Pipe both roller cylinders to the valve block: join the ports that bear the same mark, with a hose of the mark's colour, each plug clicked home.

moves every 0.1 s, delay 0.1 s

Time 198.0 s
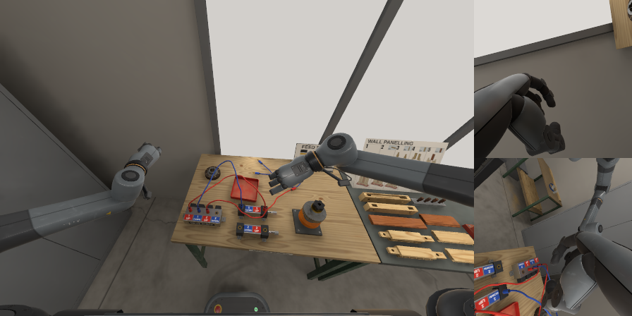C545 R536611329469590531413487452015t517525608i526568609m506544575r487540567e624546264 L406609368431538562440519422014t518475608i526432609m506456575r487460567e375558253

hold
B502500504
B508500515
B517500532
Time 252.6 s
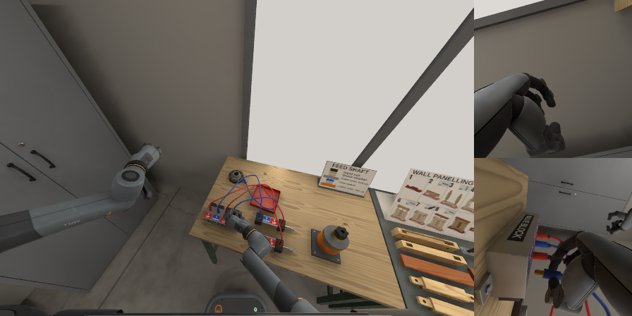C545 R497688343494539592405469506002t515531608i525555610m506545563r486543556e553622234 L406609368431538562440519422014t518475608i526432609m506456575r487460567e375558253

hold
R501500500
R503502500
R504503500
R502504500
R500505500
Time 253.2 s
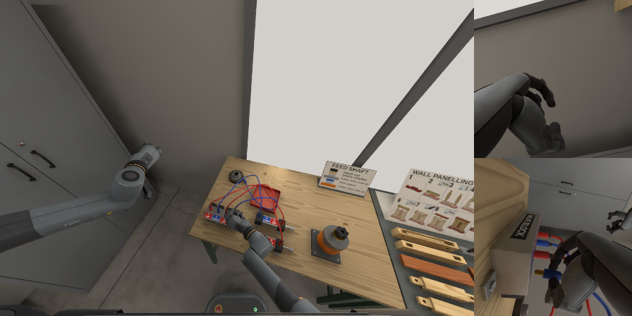C545 R498689343494539592405469506002t515531608i525555610m506545563r486543556e553622235 L406609368431538562440519422014t518475608i526432609m506456575r487460567e375558254

R500504500
R500503500
R501502498
R502502497t502509497i500492496
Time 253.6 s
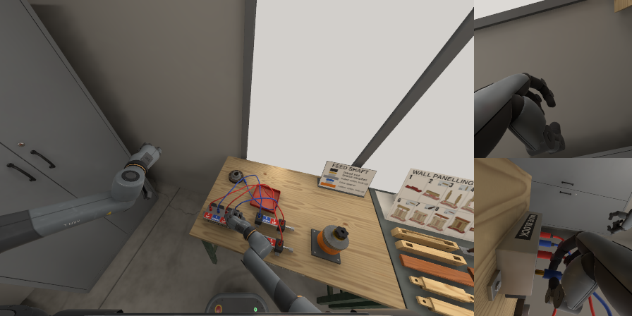C545 R498690344493538592405469506002t515531608i525555609m506545563r486543556e552622236 L406609368431537562440519422014t518475608i526432609m506456575r487460567e375558254

R502502497t502510496i499491495
R501502497t502511495i499490493
R499503499t503513495i499488493
R497503501t504514494i499487492
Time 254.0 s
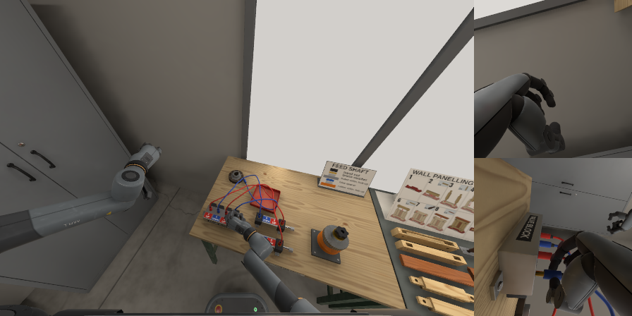C545 R498691342494539592405469506002t514532608i525555609m506545563r486543556e553622235 L406609368431537562440519422014t518475608i526432609m506456575r487460567e375558254

R498501500t504513494i499489493
R500501498t504511495i499490494
R501502499t504507498i500494497
R500502501
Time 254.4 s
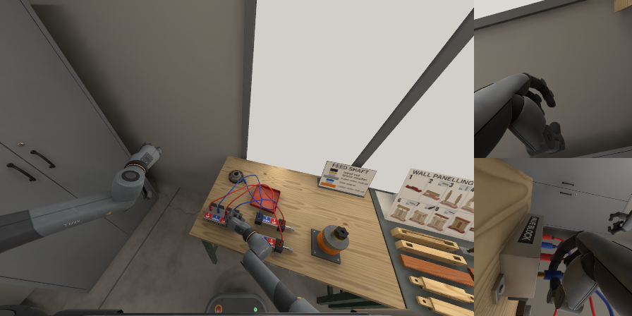C545 R497691342494539592405469506001t513532607i525555609m506545563r486543556e552622235 L407609368431538562440519422014t518475608i526432609m506456575r487460567e375558254

Rt504507497i499493496
Rt504509496i499492495
Rt504511495i499491494
Rt504512495i499489494
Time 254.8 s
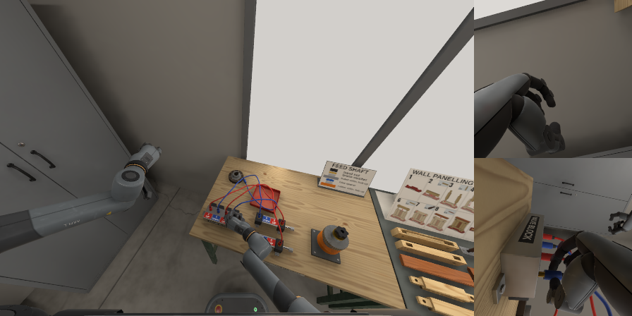C545 R497691343494539592405469506002t513532608i525555609m506545563r486543556e552622236 L406609368431537562440519422014t518475608i526432609m506456575r487460567e375558254

Rt505514494i499488493
R501501499
R502501498t505513494
R502502498
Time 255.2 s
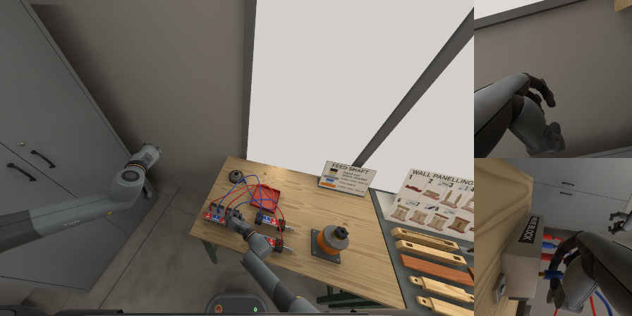C545 R497691343494539592405469506001t513533607i525555609m506545563r486543556e552622236 L406609368431537562440519422014t518475608i526432609m506456575r487460567e375558254

R502503498
R502504499
R502505500t505512495i499489493
R501505500
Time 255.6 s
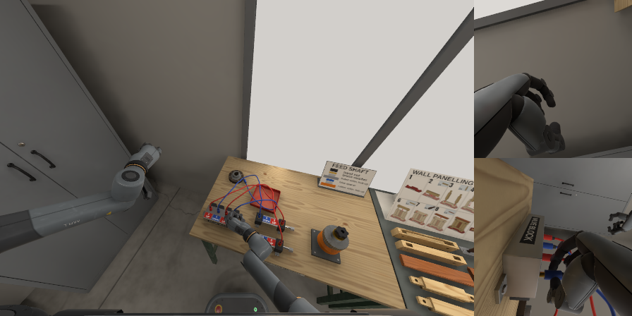C545 R497692342493538592405469506001t513533607i525555609m506545563r486543556e552622236 L407609368431537562440519422014t518475608i526432609m506456575r487460567e375558254

R501504500
R501503500
hold
hold
Rt504508497i500492496
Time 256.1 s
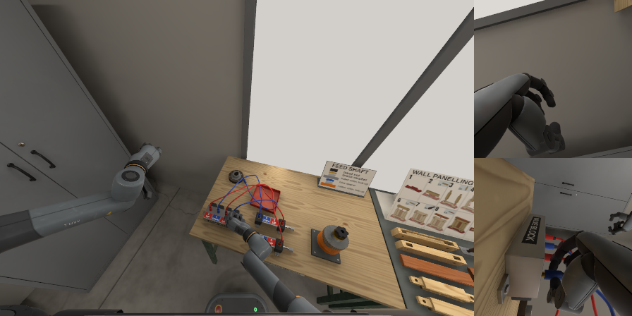C545 R497692343493538592405468506001t513533607i525555609m506545563r486543556e551622237 L406609368431537562440519422014t518475608i526432609m506456575r487460567e375558254

R500502499t501502499i500497499
R500501499t500499500i500501500
Rt500499500
Rt500498500i500502500
R500499500i500502500
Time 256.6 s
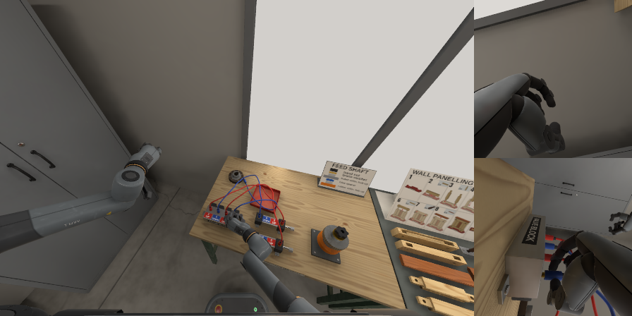C545 R497693342494539592405469507003t512531608i525556609m506545563r486543556e551622236 L406609368431537562440519422014t518475608i526432609m506456575r487460567e375558254

R501495501t502494500i501508500m500499502r500499502
R502491502t504495500m500499507r500499505
R503488502t504496500m500498507
R503487502t503501500m500499507r500499505
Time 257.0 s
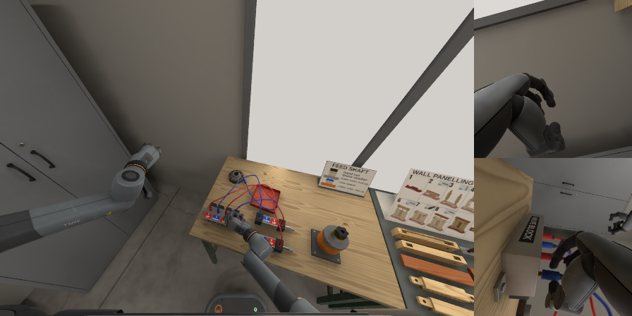C545 R498691342494539592405469507011t514526608i525562609m506544565r487543558e553622235 L407609368431538562440519422014t518475608i526432609m506456575r487460567e375558253

R502492502t501503500m500500506r500499505
R501498501
Rt501502500r500499504
hold
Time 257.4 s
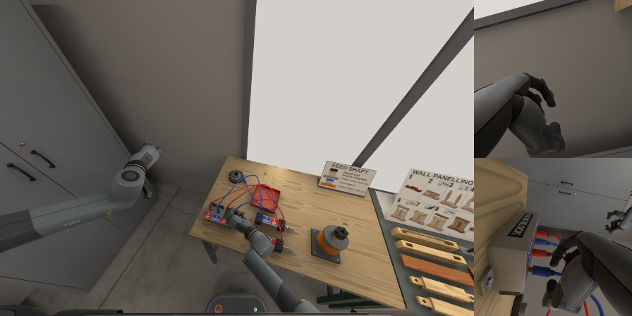C545 R499687343494539592405469506010t517527608i526564609m506543574r487541564e554622233 L406609368431537562440519422014t518475608i526432609m506456575r487460567e375558254

Rt501502500i500498500m500500501
R500500501i500497499
R501501503t500504498i499494497m500500498r500500498
Rt500503500i500495500m500501500r500499500
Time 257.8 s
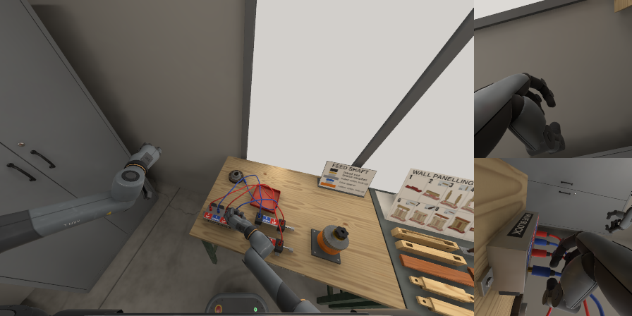C545 R499687344494539592405469506007t518529608i525562609m506544575r487541567e554622233 L406609368431537562440519422014t518475608i526432609m506456575r487460567e375558254

Rt500503500i500496500m500500501
Ri500497501r500500501
Rt500502500i500495500m500500501
Rt500503500
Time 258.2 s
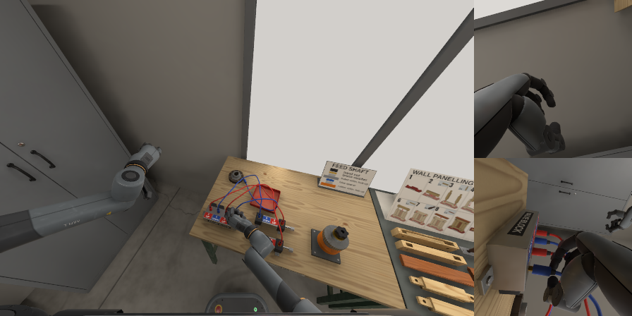C545 R499688344494539592405469506002t518532607i525557609m506544575r487540567e554622234 L406609368431537562440519422014t518475608i526432609m506456575r487460567e375558254

Rt500504500i500500501
Rt500504500i500501500
Rt500502499i500497498
Rt501505497i500492496m500500497r500500498
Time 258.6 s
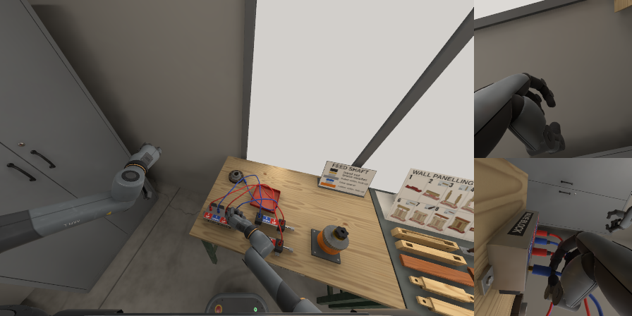C545 R499688344494539592405469507000t517535608i525557609m506544575r487540567e554622234 L406609368431537562440519422014t518475608i526432609m506456575r487460567e375558254

Rt501509495i499488494r500500497
Rt501510495i499488493m500500497
Rm500500497r500500497
R500503500t502510495m500500497r500500497
